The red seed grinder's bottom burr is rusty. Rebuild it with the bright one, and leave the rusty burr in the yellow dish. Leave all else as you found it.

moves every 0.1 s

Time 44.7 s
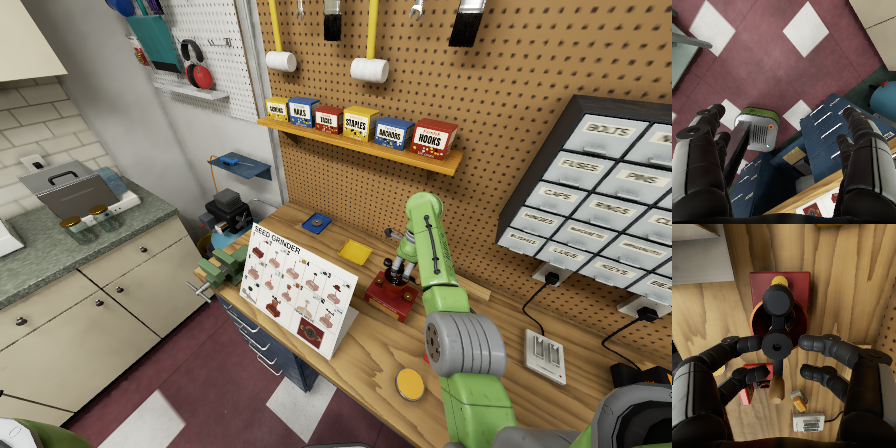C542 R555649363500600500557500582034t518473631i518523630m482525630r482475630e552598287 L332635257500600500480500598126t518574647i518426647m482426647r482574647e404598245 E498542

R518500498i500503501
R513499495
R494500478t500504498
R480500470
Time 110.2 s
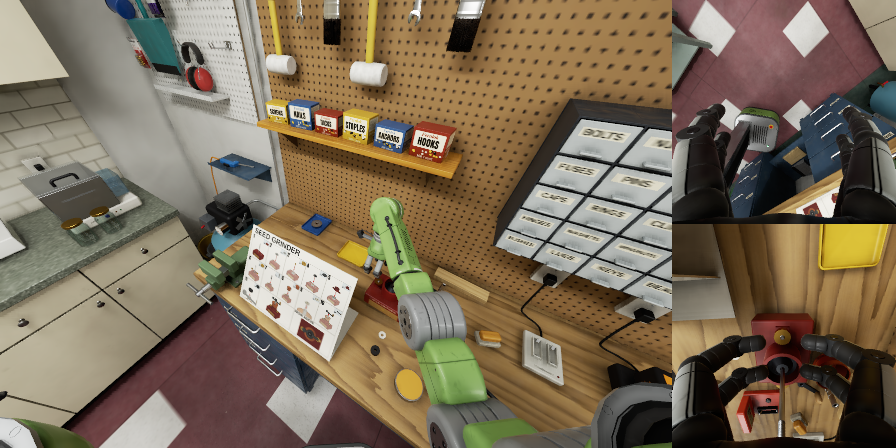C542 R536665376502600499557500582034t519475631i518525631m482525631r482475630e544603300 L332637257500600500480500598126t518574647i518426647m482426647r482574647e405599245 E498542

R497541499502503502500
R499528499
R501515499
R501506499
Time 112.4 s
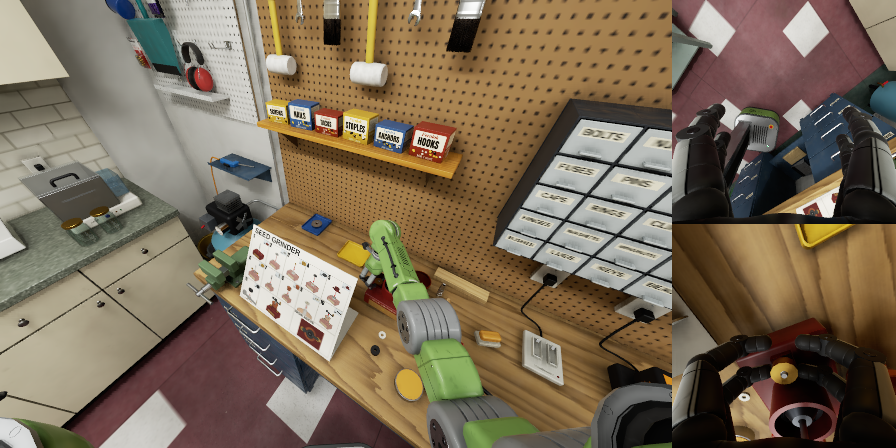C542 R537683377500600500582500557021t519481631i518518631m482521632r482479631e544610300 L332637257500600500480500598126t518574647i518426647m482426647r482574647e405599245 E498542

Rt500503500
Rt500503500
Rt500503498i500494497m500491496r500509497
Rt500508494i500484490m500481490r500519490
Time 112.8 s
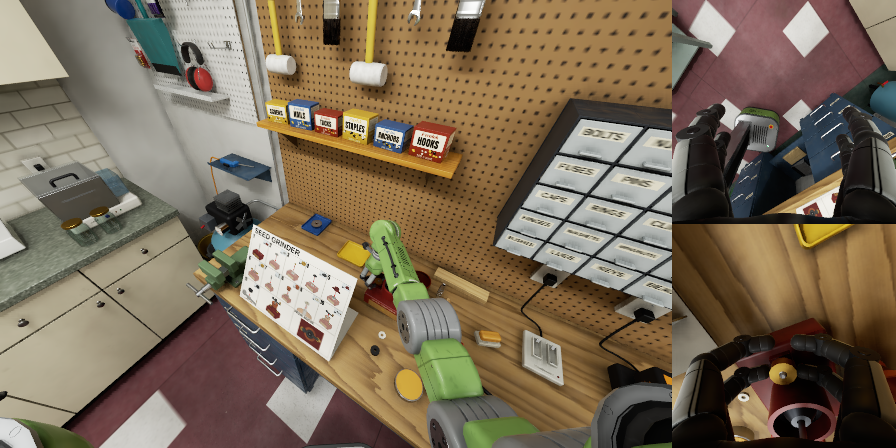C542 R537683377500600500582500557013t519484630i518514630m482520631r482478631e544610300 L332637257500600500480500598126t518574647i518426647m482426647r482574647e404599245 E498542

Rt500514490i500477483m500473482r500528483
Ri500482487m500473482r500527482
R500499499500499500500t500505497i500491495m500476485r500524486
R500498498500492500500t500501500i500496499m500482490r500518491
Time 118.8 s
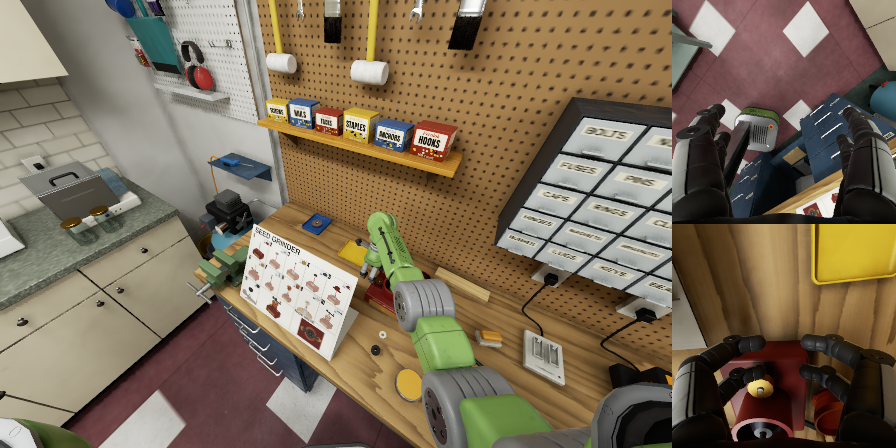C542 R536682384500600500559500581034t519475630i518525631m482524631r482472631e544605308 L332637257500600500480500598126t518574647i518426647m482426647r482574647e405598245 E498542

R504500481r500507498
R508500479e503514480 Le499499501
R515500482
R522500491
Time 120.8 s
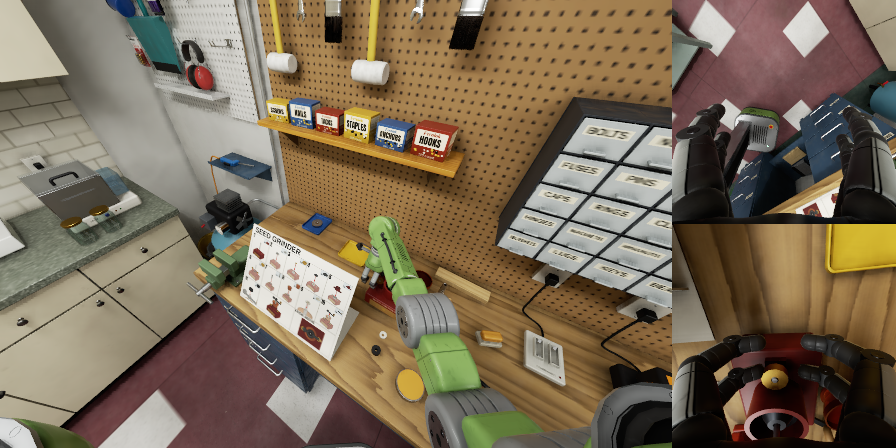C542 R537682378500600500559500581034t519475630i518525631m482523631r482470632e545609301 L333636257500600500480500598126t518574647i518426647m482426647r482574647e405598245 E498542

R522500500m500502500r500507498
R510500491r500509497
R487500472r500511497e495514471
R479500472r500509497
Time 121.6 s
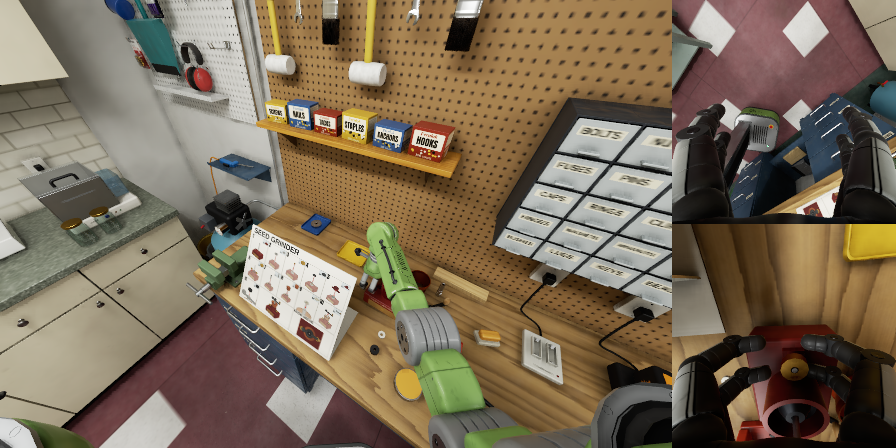C542 R534682374500600500558500581034t519475630i518525631m482530632r482477630e543612297 L332637257500600500480500598126t518574647i518426647m482426647r482574647e404598246 E498542

R479500497m500491497r500498501
R491500506m500489497
R514500526m500485496
R526498530m500488496
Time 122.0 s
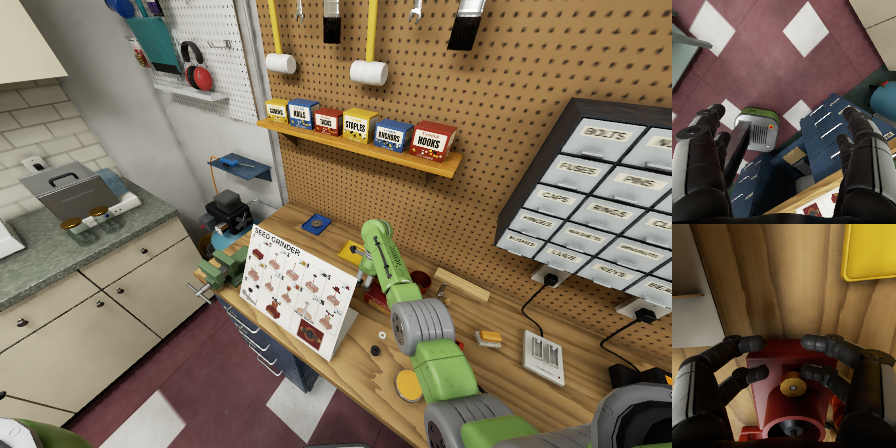C542 R532682378500600499558500581034t519475630i518525631m482523630r482475631e542609302 L332637257500600500480500598126t518574647i518426647m482426647r482574647e405598245 E498542

R518498509m500499500
R510500488m500504501
R511501483m500505502r500506498
R516500489r500507498
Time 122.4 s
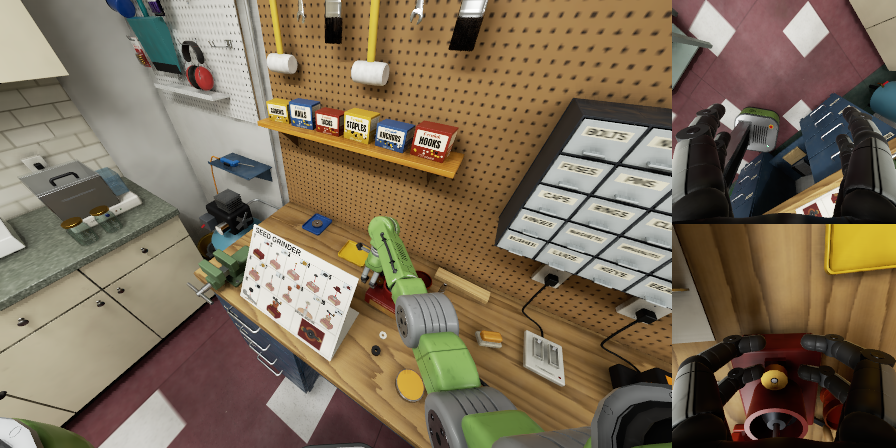C542 R537682378500600500559500581034t519475630i518525631m482523630r482470632e545609302 L333637257500600500480500598126t518574647i518426647m482426647r482574647e406598245 E498542

R521500498m500502501r500508498
R514500495r500509498
R492500476r500511497
R479500470r500510497
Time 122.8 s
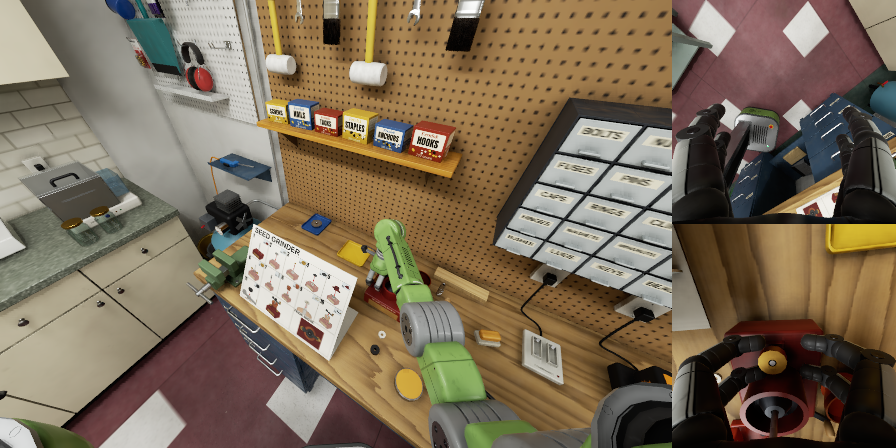C542 R539682374500600500559500581034t519475630i518525631m482525631r482476630e545611297 L332637257500600500480500598126t518574647i518426647m482426647r482574647e404598245 E498542

R484499488r500504499
R493499506r500498501
R492499511m500494498r500496501
R486499507m500493498r500496501
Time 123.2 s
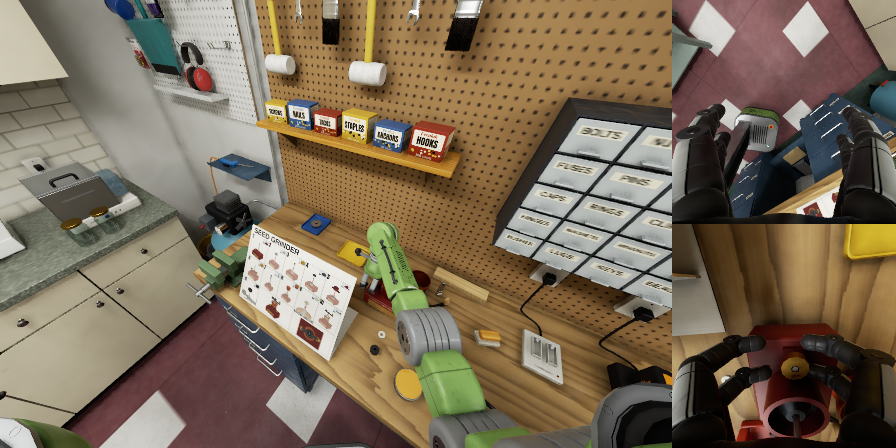C542 R534682373500600500558500581034t519475630i518525631m482530632r482478630e543611297 L332637257500600500480500598126t518574647i518426647m482426647r482574647e404598246 E498542

R480500499m500492497
R487500503m500489496
R509500521m500486496
R525499531m500487496
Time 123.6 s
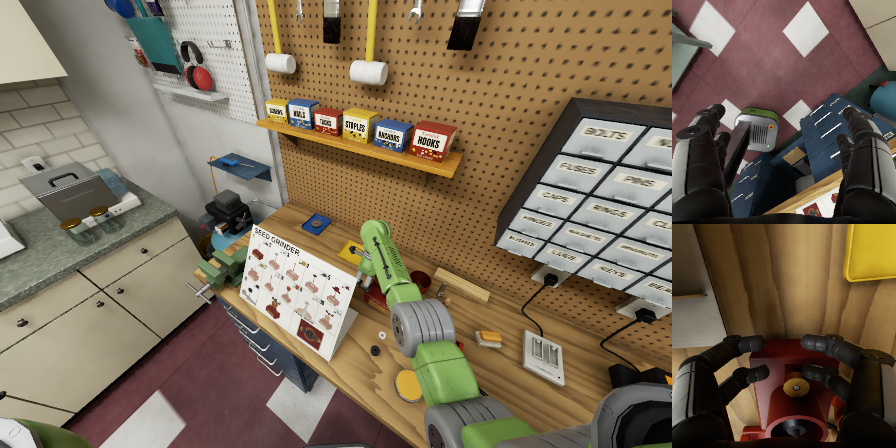C542 R531682377500600499558500581034t519475630i518525631m482524630r482476630e542609301 L332637257500600500480500598126t518574647i518426647m482426647r482574647e405598245 E498542

R521498514m500498500
R511499492m500503502e504508490
R511500483m500505502
R515500487r500506499
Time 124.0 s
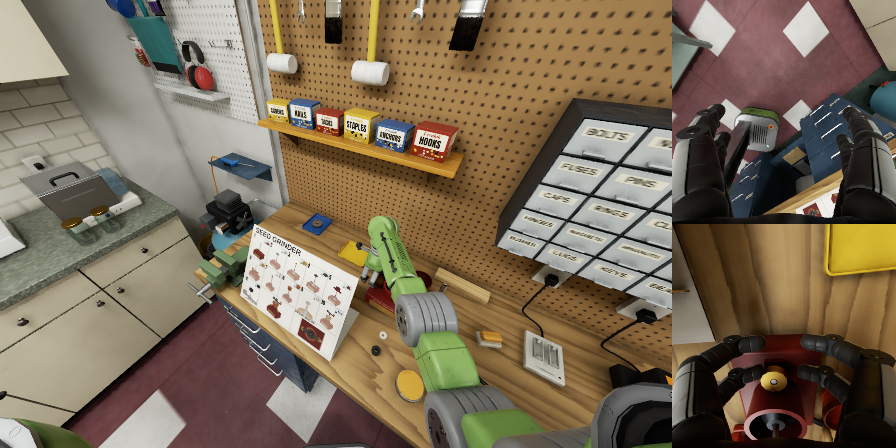C542 R536682378500600500559500581034t519475630i518525631m482523630r482470632e545609302 L333637257500600500480500598126t518574647i518426647m482426647r482574647e406598245 E498542

R521500496r500507498
R522500503r500508498
R514500505r500510497
R507499504r500512496
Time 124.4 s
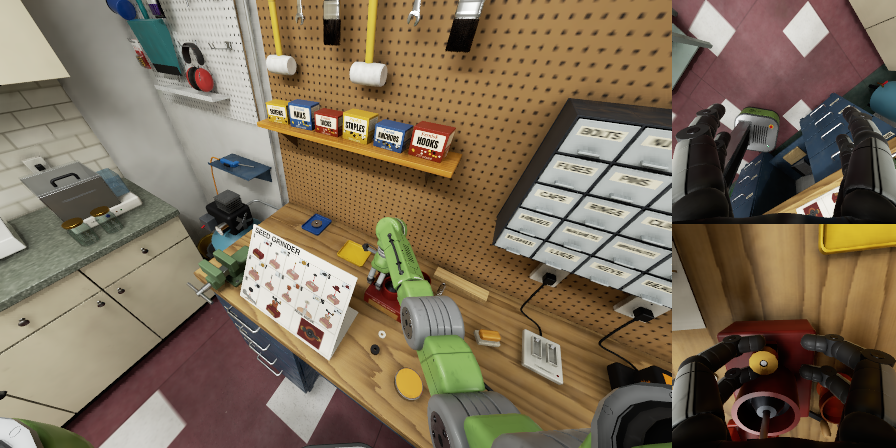C542 R542682379499600500559500581034t519474631i518525631m482524630r482466632e547609303 L332637257500600500480500598126t518574647i518426647m482426647r482574647e405599246 E498542

Rr500516496
Rr500517495
R501499496r500519494
R487500478t499501500r500520494
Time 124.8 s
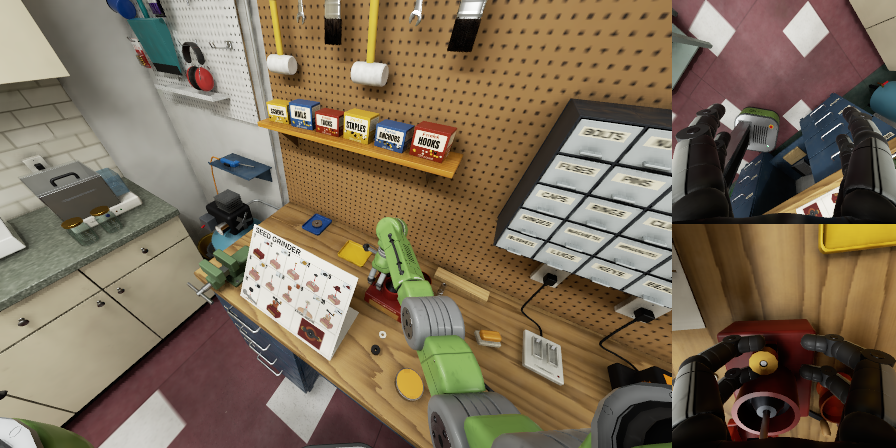C542 R542682378500600500559500581034t519475630i518525631m482524630r482469632e547610302 L333637257500600500480500598126t518574647i518426647m482426647r482574647e405599246 E498542

R478499468r500518493
R483499483r500510495
R492498504r500496502
R492499511t501500500r500490504
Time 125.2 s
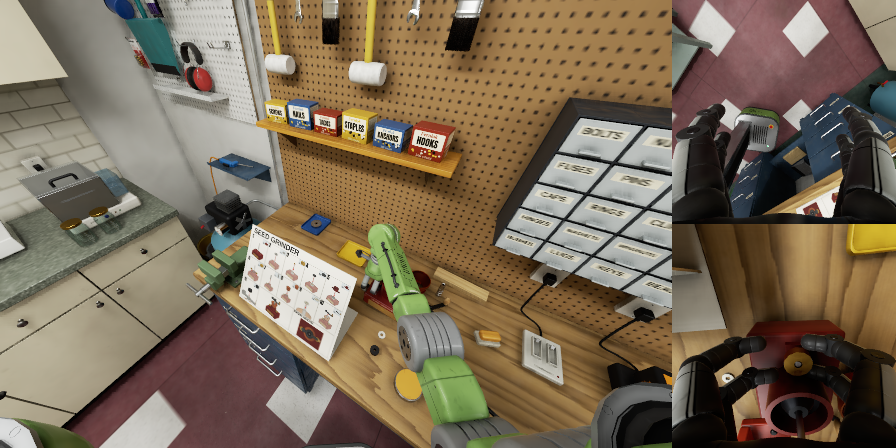C542 R535682371500600500558500581033t518475631i518525631m482529632r482487626e543612295 L332637257500600500480500598126t518574647i518426647m482426647r482574647e404598245 E498542

R487499508m500494498r500490504
R481500500m500493498r500493502
R484500500m500491497
R504500517m500487497
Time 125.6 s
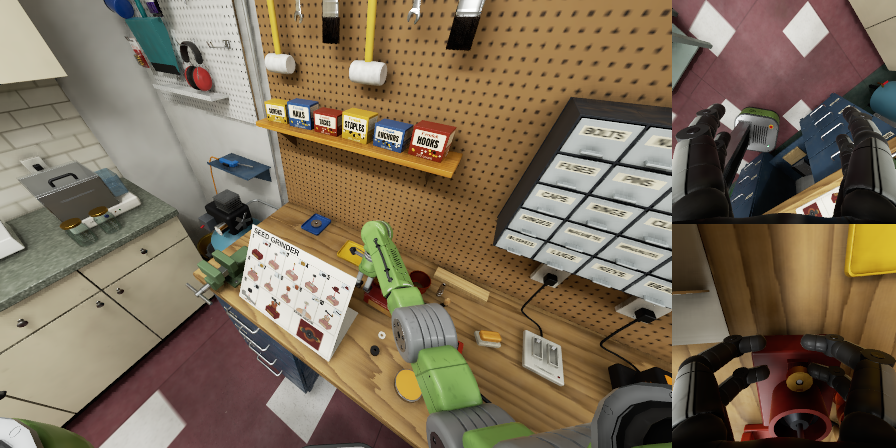C542 R529682373500600500558500581033t519475630i518525631m482532632r482476630e541610297 L332637257500600500480500598126t518574647i518426647m482426647r482574647e404598244 E498542

R524500532m500487497
R523498519m500495499
R512499495m500502501
R510500484m500504501r500505499
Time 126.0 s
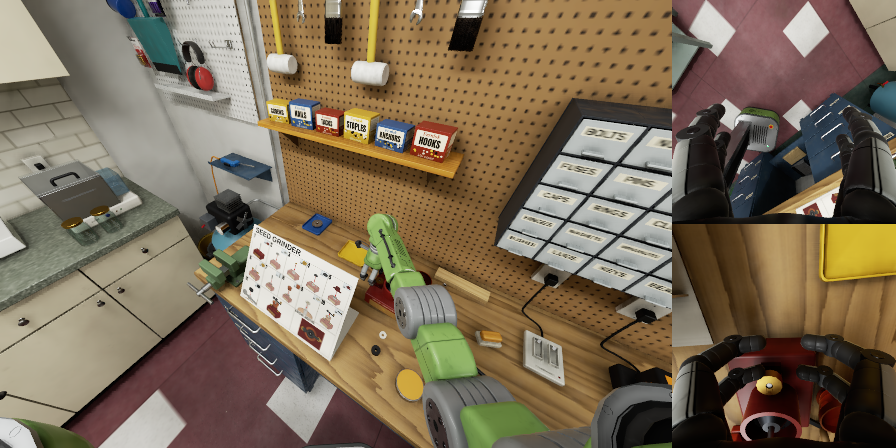C542 R535681380500600500559500581033t519475631i518525631m482521630r482470631e544607304 L333637257500600500480500598126t518574647i518426647m482426647r482574647e405598245 E498542

R514500486m500504501r500506499
R520500494r500507499
R520500498r500509498
R501500484r500510497e500510484
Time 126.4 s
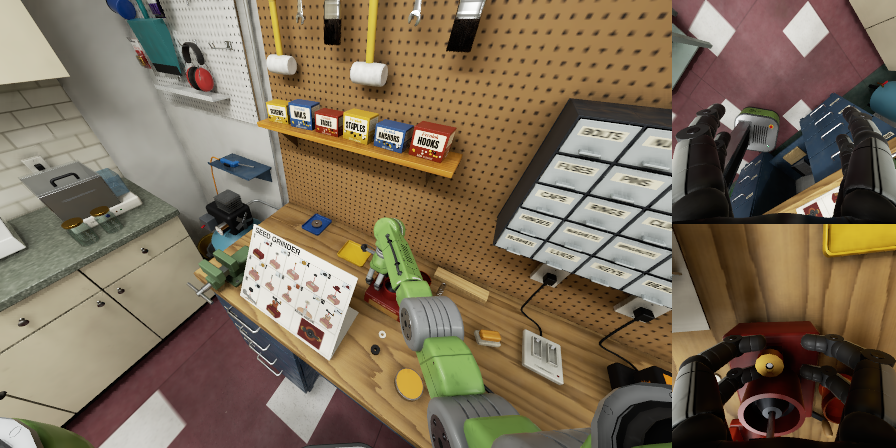C542 R541682378500600500559500581033t519475630i518525631m482525630r482470632e546609302 L332637257500600500480500598126t518574647i518426647m482426647r482574647e405599246 E498542

R481500469r500511497
R481500479
R490498502r500499500
R493499511m500494499r500496501
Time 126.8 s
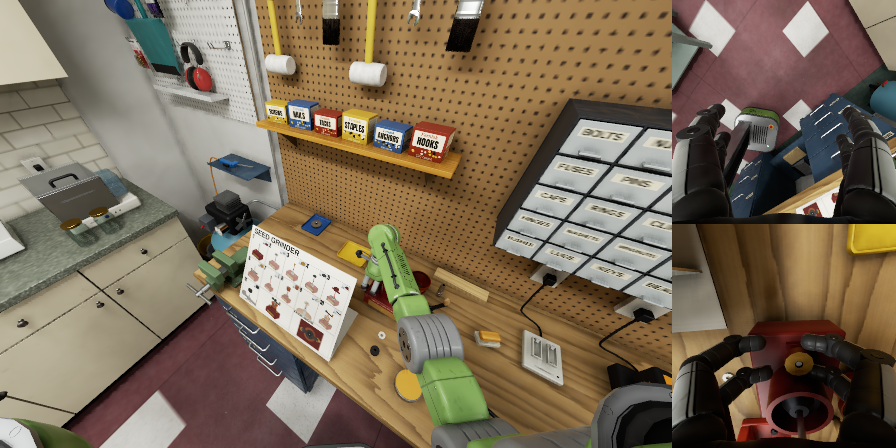C542 R535682371500600500558500581033t519475631i518525631m482530632r482479629e544613295 L332637257500600500480500598126t518574647i518426647m482426647r482574647e404599245 E498542

R488499509m500494498
R482500501m500493498
R482500498m500491497
R500500513m500487497
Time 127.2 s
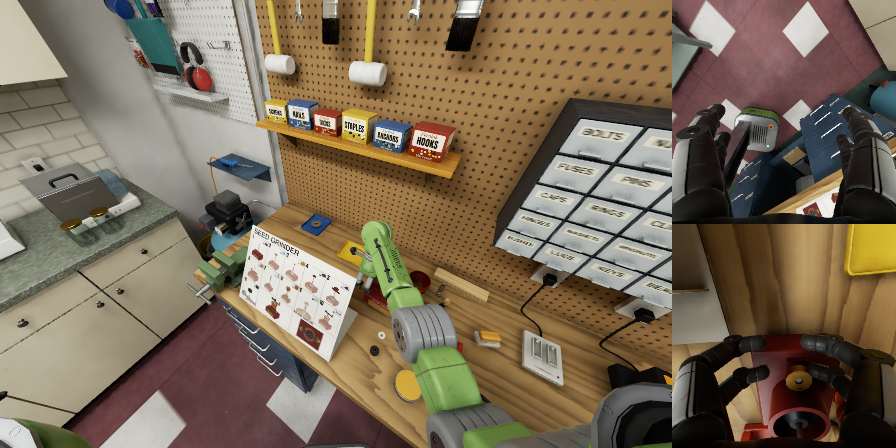C542 R529682373500600500558500581033t519475630i518525631m482533632r482476630e541611297 L332637257500600500480500598126t518574647i518426647m482426647r482574647e404599244 E498542

R522500532m500486496
R525498524
R513499499m500501500
R509500484m500504502
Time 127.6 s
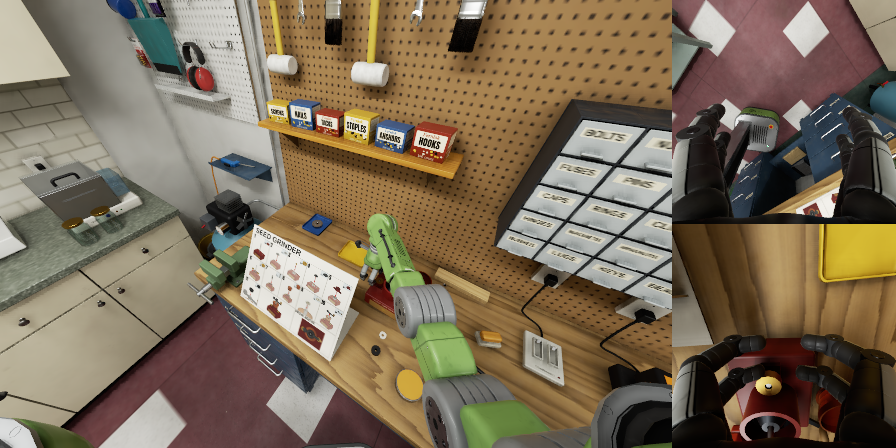C542 R535682381500600500559500581033t519475631i518525631m482520629r482471632e544607305 L333638257500600500480500598126t518574647i518426647m482426647r482574647e405599245 E498542

R513500484m500505502r500505499
R519499492r500506498
R522500500r500508498
R506500488
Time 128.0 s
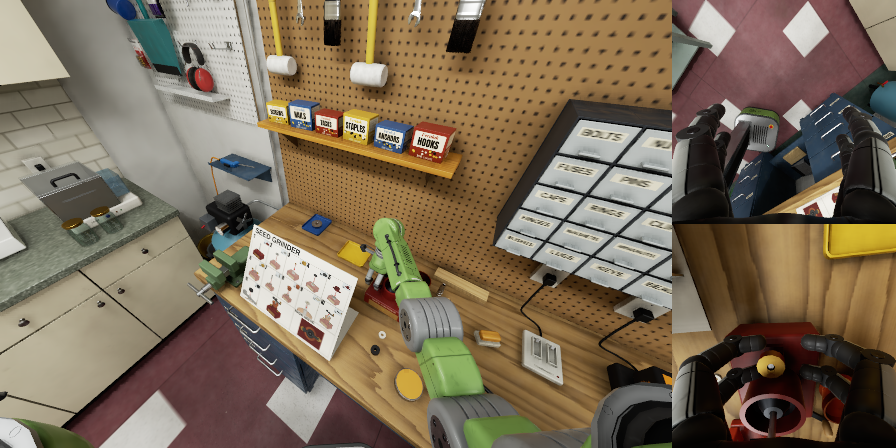C542 R541682378500600500558500581033t519475630i518525631m482525631r482469632e546610302 L332637257500600500480500598126t518574647i518426647m482426647r482574647e405599246 E498542

R483500470r500511497
R480500475r500508497
R489498498r500501499
R493499510m500495498r500497501
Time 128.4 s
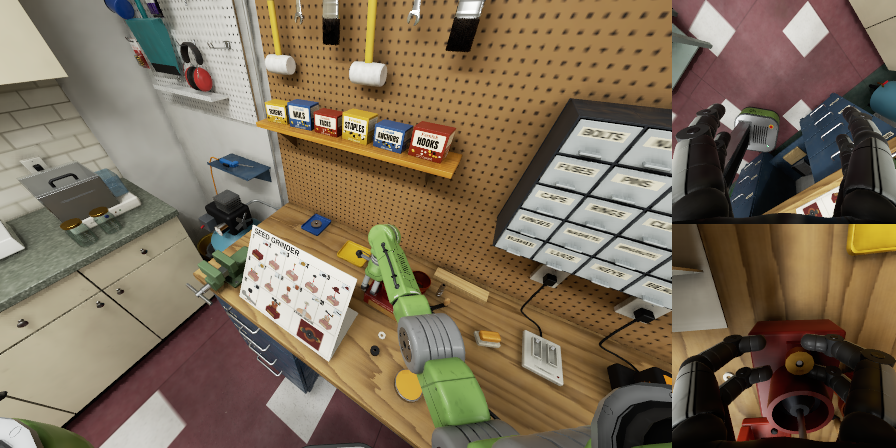C542 R535682370500600500558499581034t519475631i518525631m482530632r482479629e544612294 L332637257500600500480500598126t518574647i518426647m482426647r482574647e404599245 E498542

R490499511m500494498
R484500503m500493498r500497501
R480500497m500491498
R495500509m500488497
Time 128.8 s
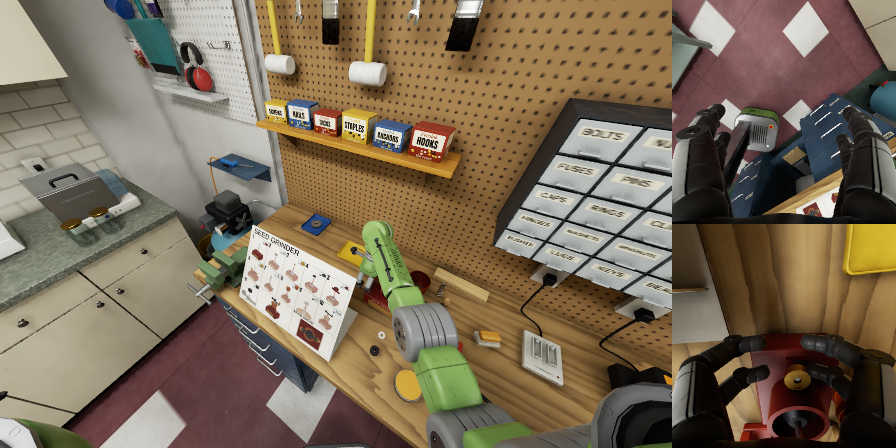C542 R529682373500600500558500581033t519475630i518525631m482533632r482476630e541610297 L332637257500600500480500598126t518574647i518426647m482426647r482574647e404599244 E498542

R519500529m500487496
R527498527m500492497
R516498504m500501500e506502503
R510501486m500504502
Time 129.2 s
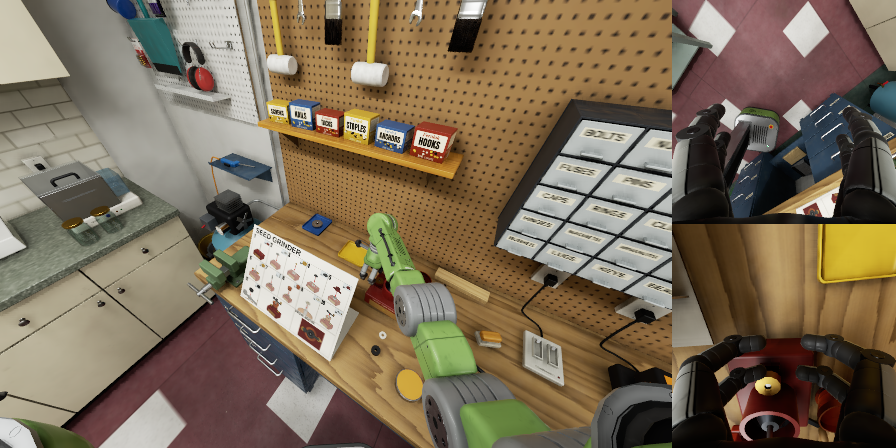C542 R535681382499600500558500581033t519475631i518525631m482520629r482472631e544607305 L333638257500600500480500598126t518574647i518426647m482426647r482574647e405599245 E498542

R512500482m500505502
R519500487r500504499
R522499495
R514500494r500508498
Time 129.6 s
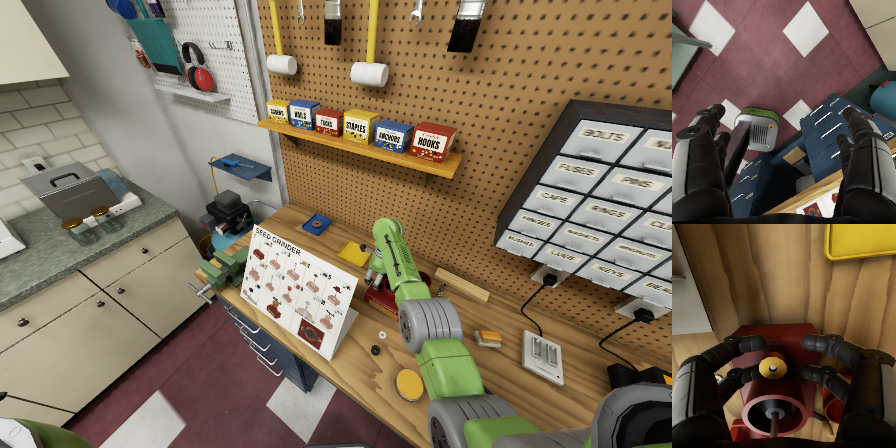C542 R540681378500600500559500581033t519475630i518525631m482525630r482469632e546610301 L333637257500600500480500598126t518574647i518426647m482426647r482574647e405599246 E498542

R498500486r500509497
R489500487r500509497
R487500498
R491498506r500500501
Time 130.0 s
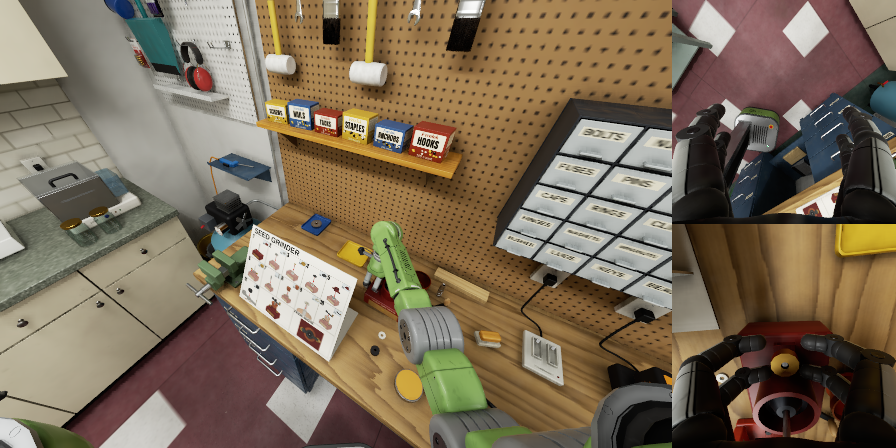C542 R537682374500600500558500581034t519475630i518525631m482525630r482479629e544611297 L332637257500600500480500598126t518574647i518426647m482426647r482574647e405599245 E498542

R497499504r500497501
Rr500496501
hold
hold
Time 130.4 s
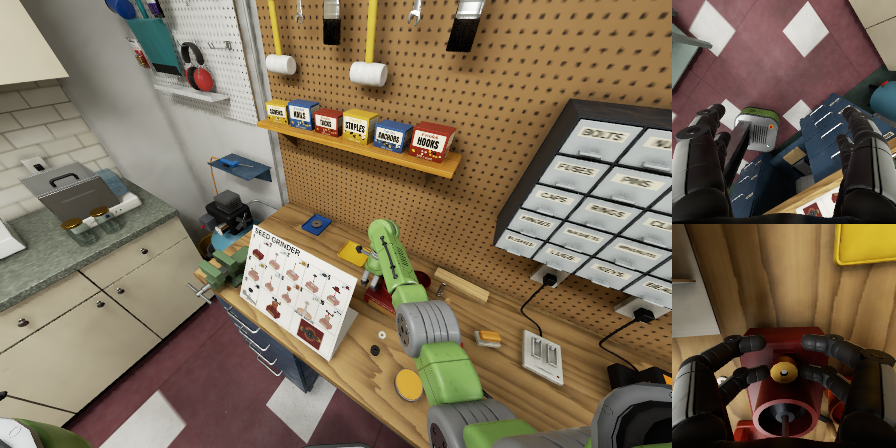C542 R536682376500600500558500581033t519475631i518525631m482525630r482476630e544610299 L332637257500600500480500598126t518574647i518426647m482426647r482574647e405599245 E498542

hold
R500499499
R500499499500501500500
R500500500t500503500i500497500m500497500r500502500
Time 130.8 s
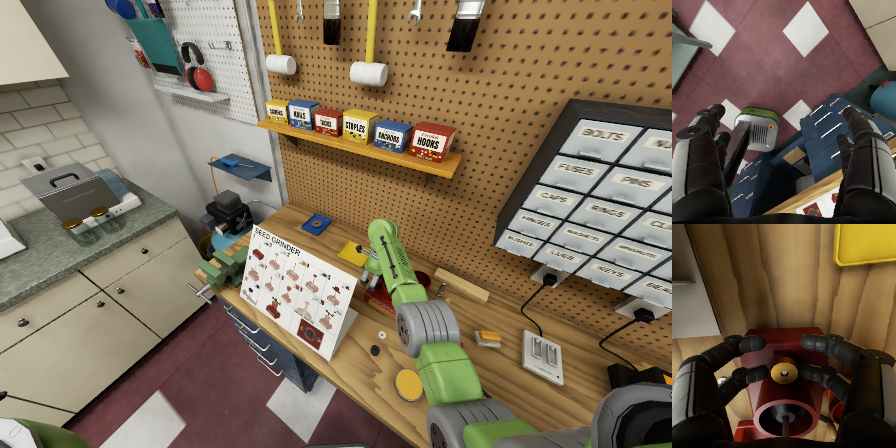C542 R535682376500600500559500581033t519475631i518525631m482525630r482475630e544610299 L332637257500600500480500598126t518574647i518426647m482426647r482574647e405599245 E498542

R500500500500501500500t500505500i500495500m500492500r500508500
Ri500495500m500495500r500510500
Rt500503500i500495500m500495500r500505500
Ri500495500m500501500r500499500
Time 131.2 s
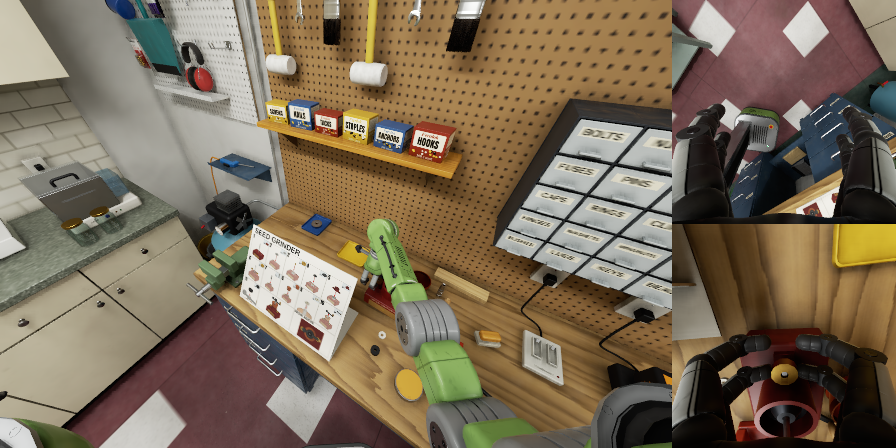C542 R535682376500600500559500581022t519481631i518519631m482521631r482480631e544610300 L332637257500600500480500598126t518574647i518426647m482426647r482574647e405599245 E498542

Rt500502500i500495500
Rt500503500i500497500r500499499
Rt500503500
Rt500499500i500498499m500497499r500503499
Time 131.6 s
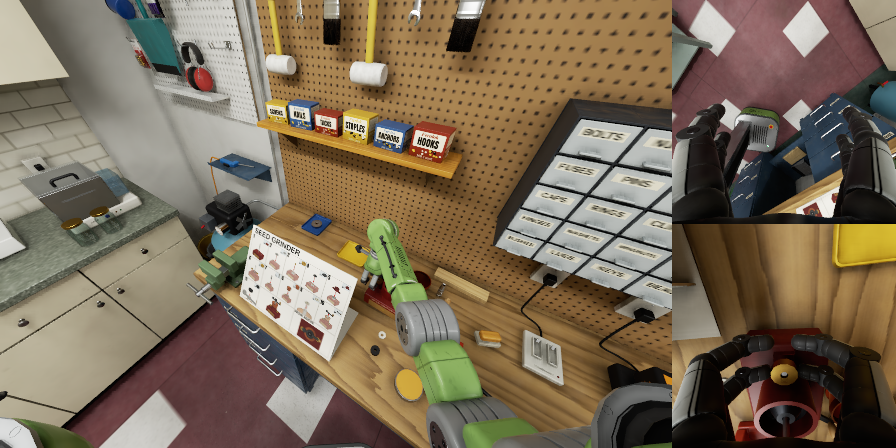C542 R535682376500600500559500581016t519484631i518515631m482522631r482478631e544610300 L332637257500600500480500598126t518574647i518426647m482426647r482574647e405599245 E498542

Rt500501498i500495497m500493497r500507497
Rt500503497i500492495m500490495r500511495
Rt500505497i500492496m500489495r500511495
hold
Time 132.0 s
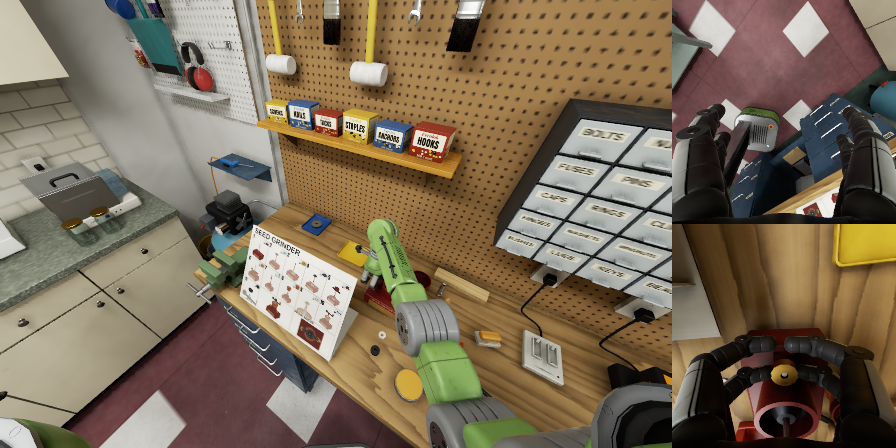C542 R535682376500600500559500581005t519487628i518507626m482520630r482480630e544610300 L332637257500600500480500598126t518574647i518426647m482426647r482574647e405599245 E498542

Rt500501500
Ri500499500
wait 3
R501499498500494500500
R500499497500487500500
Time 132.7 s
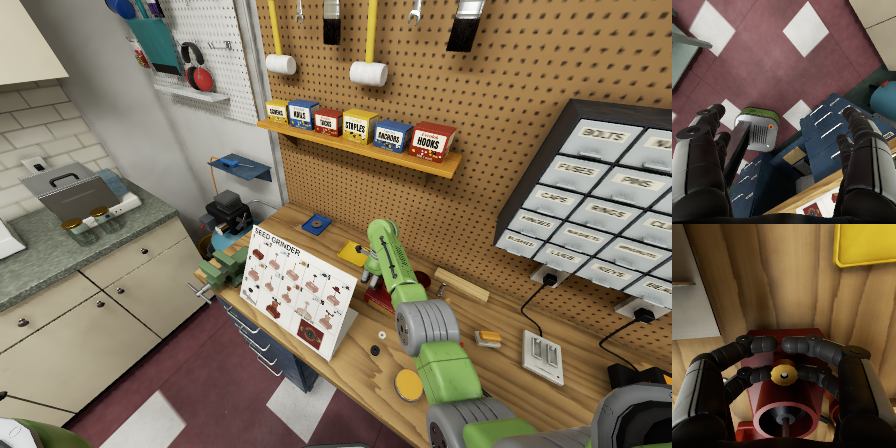C542 R535682376500600500557500582003t519487628i518506626m482520630r482480630e544610299 L332637257500600500480500598126t518574647i518426647m482426647r482574647e405599245 E498542

R500498497500484500500
R500498497500484500500
R500498496500484500500
R500498497500484501500
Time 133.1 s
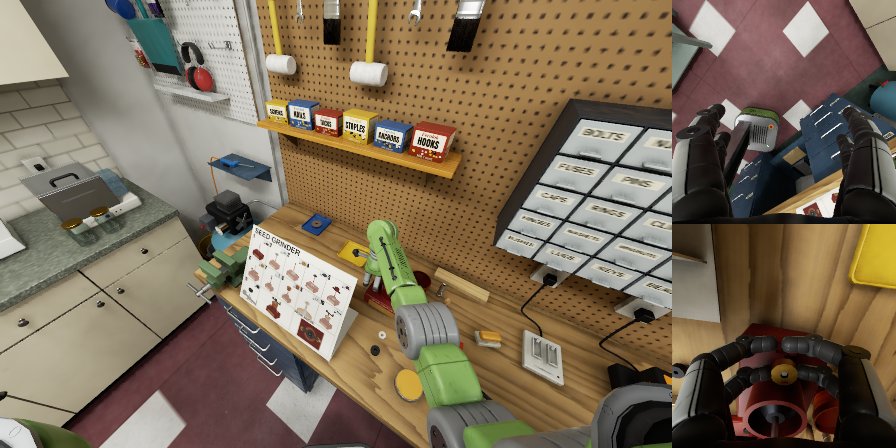C542 R535682375500600500537500593003t519487628i518506626m482520630r482480630e543611298 L332637257500600500480500598126t518574647i518426647m482426647r482574647e405599245 E498542

R501497497500489501500
R501495498
hold
hold
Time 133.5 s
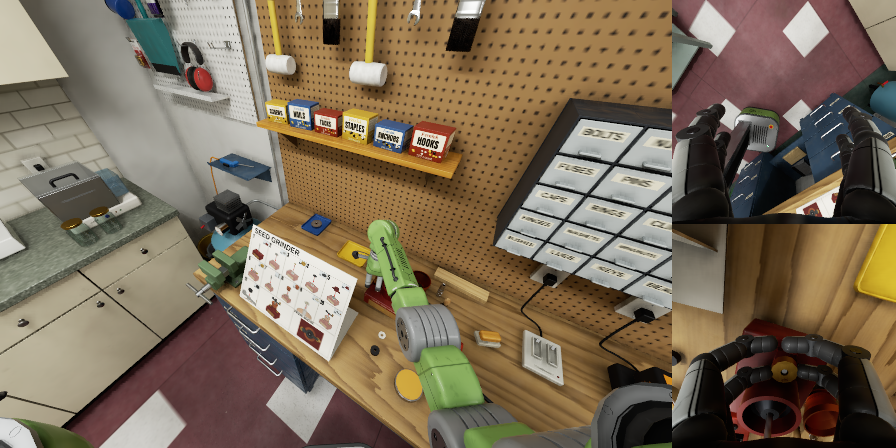C542 R534681374499600500528501596003t519487628i518506626m482521631r482480630e543611297 L332637257500600500480500598126t518574647i518426647m482426647r482574647e404599245 E498542

hold
R500498499
hold
hold
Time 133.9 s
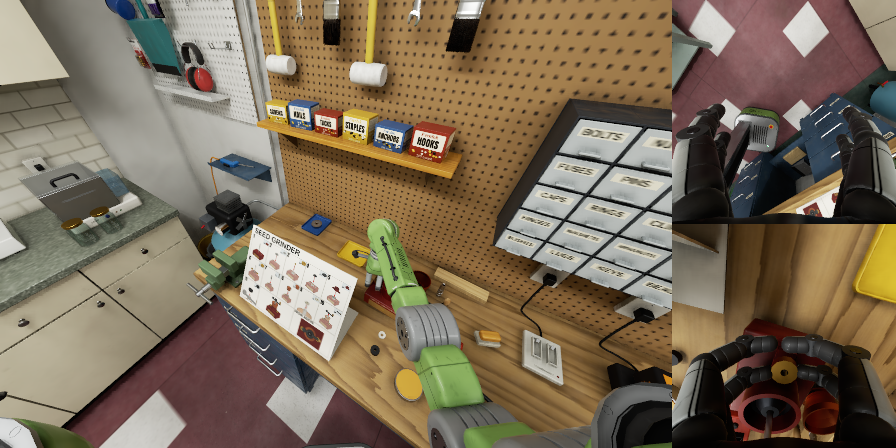C542 R534680375499600500528500596003t519487628i518506626m482520631r482480630e544611298 L332637257500600500480500598126t518574647i518426647m482426647r482574647e404599245 E498542

hold
hold
hold
hold
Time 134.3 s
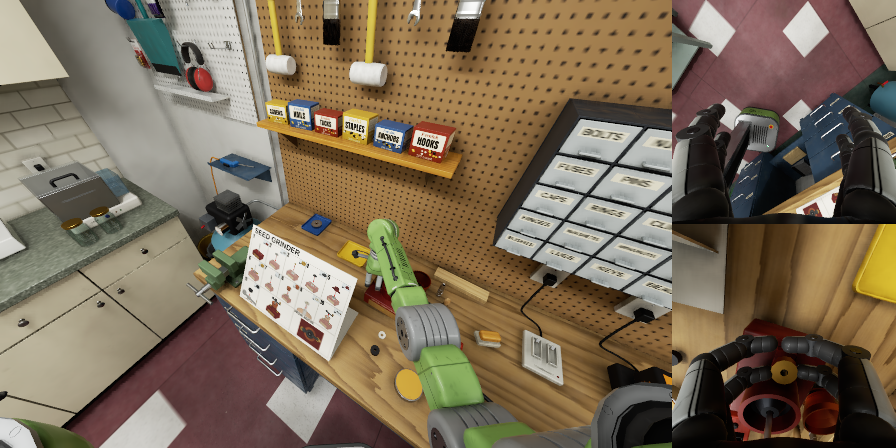C542 R534680375499600500528500596003t519487628i518506626m482520630r482480630e543611298 L332637257500600500480500598126t518574647i518426647m482426647r482574647e404599245 E498542

R501488499
R501474497
R501459491
R501452484
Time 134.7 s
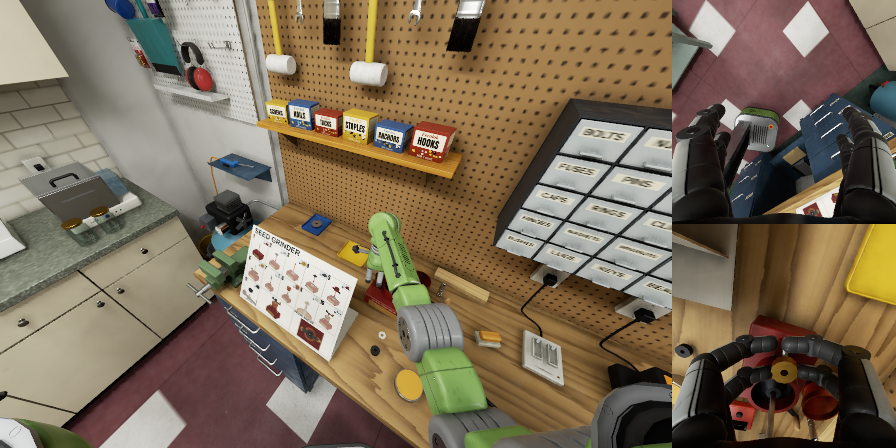C542 R534671373499600500528500596003t519487628i518506626m482520630r482480630e544608296 L332637257500600500480500598126t518574647i518426647m482426647r482574647e404599245 E498542

R501450474
R501455465500499500500
R499465455e501496465
R497475449498498500500e501505461
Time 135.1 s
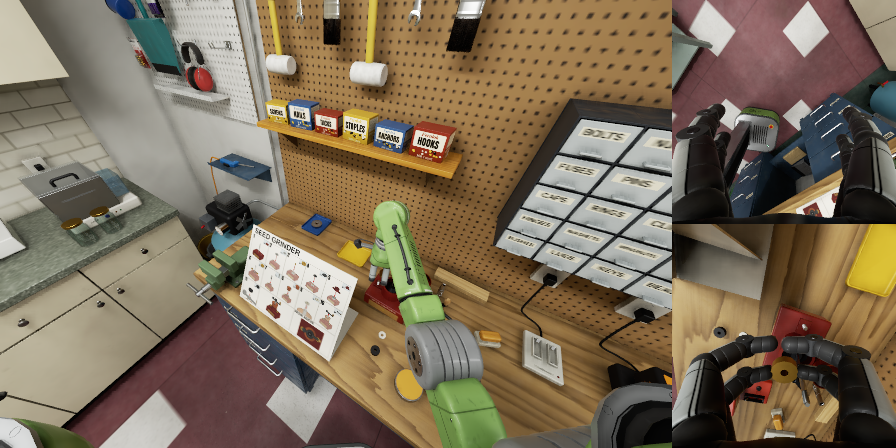C542 R534653360499600502527498596003t519487628i518506626m482520630r482480630e544604283 L332637257500600500480500598126t518574647i518426647m482426647r482574647e405599245 E498542

R495488445498497500500
R494500444498497500500
R492512444498496500500
R491521446498494500500
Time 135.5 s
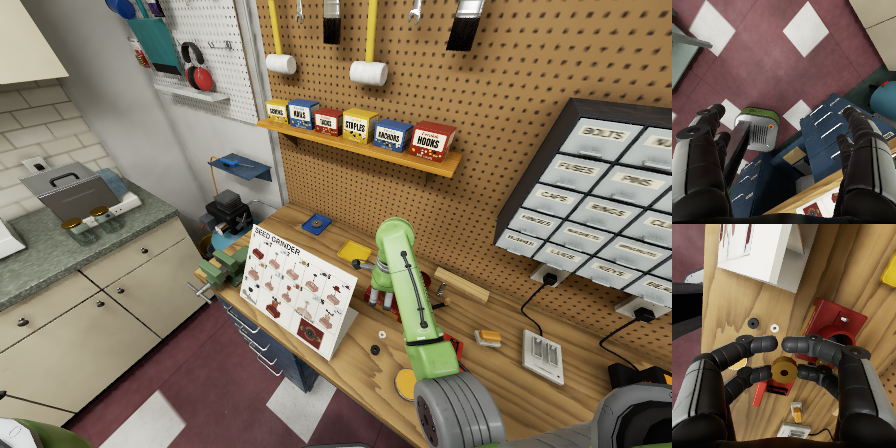C542 R531651338499600502523498597003t519487628i518506626m482520630r482480630e546611264 L332637257500600500480500598126t518574647i518426647m482426647r482574647e404598246 E498542

R490528449498492500500
R490533452498490500500
R490538455498487500500
R490541458498485500500
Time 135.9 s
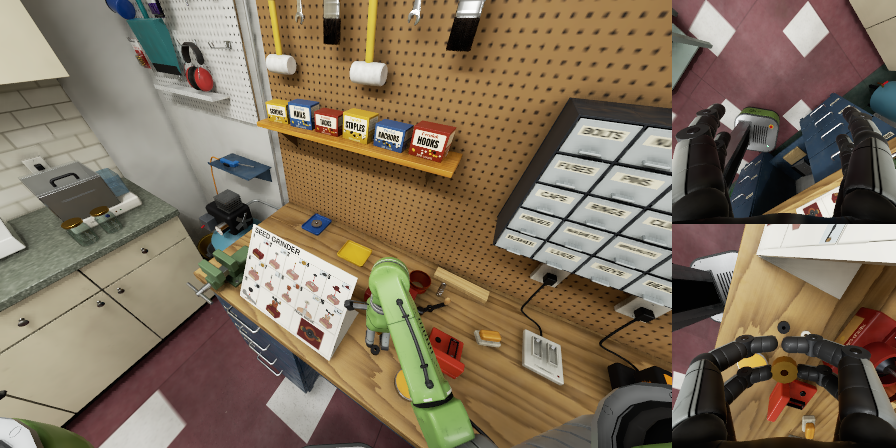C542 R526664319499600501508499600003t519487628i518506626m482520630r482480630e549619246 L332637257500600500480500598126t518574647i518426647m482426647r482574647e404598246 E498542

R490543462499483500500
R490545465499482500500
R491547469499483500500
R492547474500484501500
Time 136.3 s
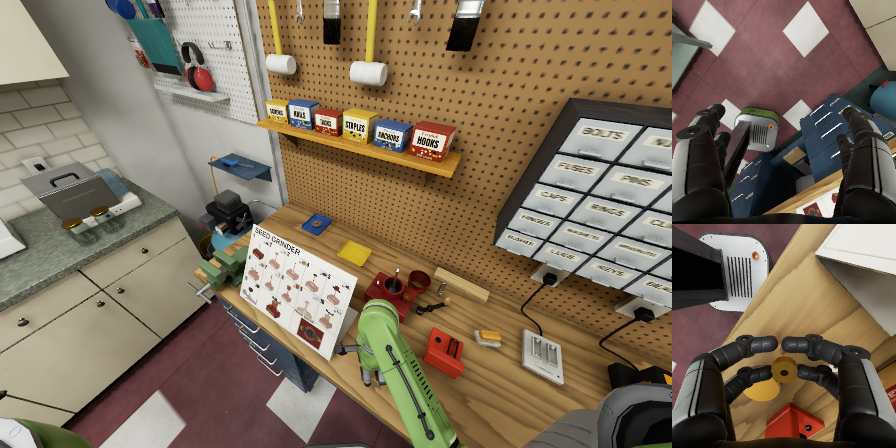C542 R522683304500600500483500599003t519487628i518506626m482520630r482480630e554627234 L332637257500600500480500598126t518574647i518426647m482426647r482574647e404598246 E498542

R495541484500489501500
R498533492500494501500
R500523497
R501514499500499500500
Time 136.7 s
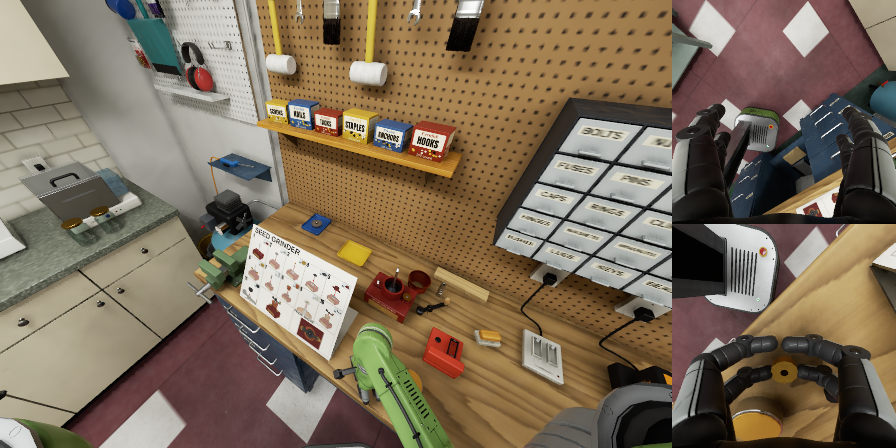C542 R520698300500600499472500596003t519487628i518506626m482520630r482480630e556631231 L332637257500600500480500598126t518574647i518426647m482426647r482574647e404598246 E498542

R501506499
hold
hold
hold
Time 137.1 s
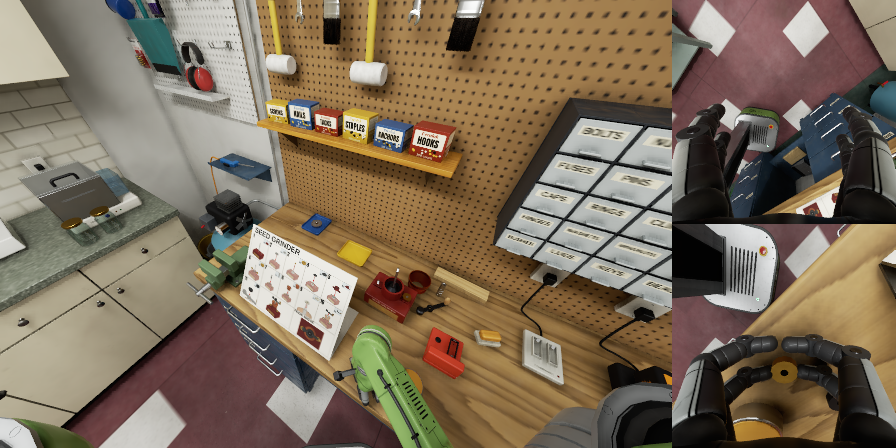C542 R520699299500600499472501596003t519487628i518506626m482520630r482480630e556632231 L332637257500600500480500598126t518574647i518426647m482426647r482574647e404598246 E498542

Rt500499500i500502501m500491496r500509496
R501500500t500493501i500510503m500498498r500502498
Rt500487503i500519504m500505499r500495500
Rt500487504i500520504m500507500r500492501
Rt500492502m500508500r500492501
